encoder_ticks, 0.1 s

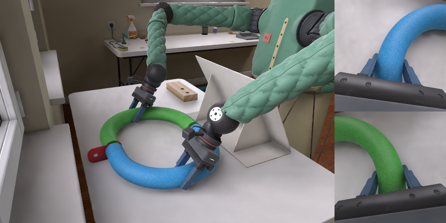R joints 96 17 -115 95 -124 54 80, 872 101 25, 55 15 -82, 26 -97 0, 56. L joints -51 123 18 106 -124 27 73, 804 525 25, 57 2 -82, 5 -100 1, 56. Torso joints 551. Base. Camera 1000 1052 497, -26 -87 -43, -96 28 0
3141,2241,739,3124,634,2661,2960,56,1462,3448,2258,3258,641,2355,2874,56,551,0,0,2048

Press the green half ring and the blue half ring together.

3136,2228,742,3117,631,2666,2965,46,1458,3450,2260,3257,637,2355,2878,47,555,0,0,2048
